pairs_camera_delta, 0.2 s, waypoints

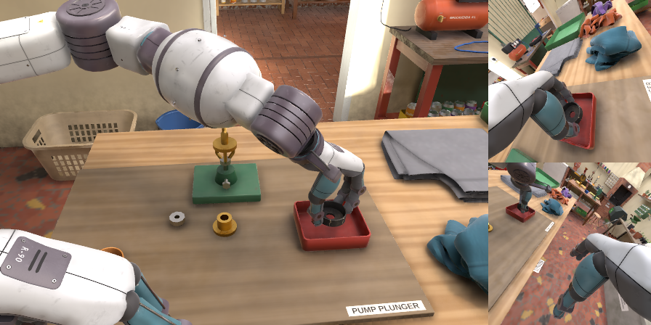R -135 182 372, 0 81 58, 100 -2 3, 119, tips 21 -14 152, 30 130 154, 6 130 155. L 168 89 743, 0 81 58, -80 35 -48, 49, tips 21 -21 153, 34 -91 155, 9 -90 155. Camera 581, 0 -81 -58

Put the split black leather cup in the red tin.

R: position x=+1 y=+0 z=+0 | L: position x=+0 y=+22 z=+15 rotation rx=+0.5 ry=-0.2 rz=+0.2 grip=-15 thumb thumb_x=+1 thumb_y=-8 thumb_z=-1 index index_x=+0 index_y=+3 index_z=+0 middle middle_x=+0 middle_y=+4 middle_z=-2
